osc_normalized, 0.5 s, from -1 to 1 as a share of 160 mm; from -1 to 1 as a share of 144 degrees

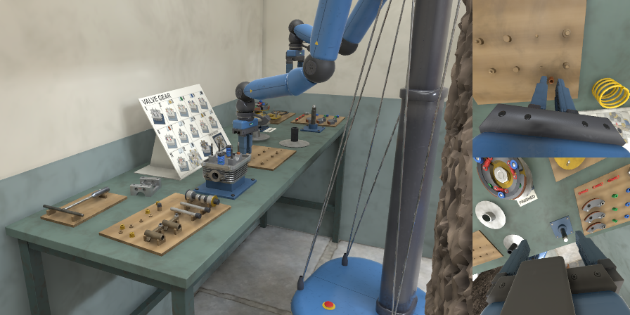R 562 -394 265, 0 0 -100, 0 -100 0, 94. L 446 179 41, 0 0 -100, 8 100 0, 20. Base. Camera -434 1403 484, 57 -76 -30, -80 -60 0

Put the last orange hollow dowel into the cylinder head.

[0.000, 0.000, 0.000, 0.000, 0.000, 0.000, -1.00, -0.001, 0.003, -0.060, 0.000, 0.000, 0.019, 0.58, 0.000, 0.000, 0.000]
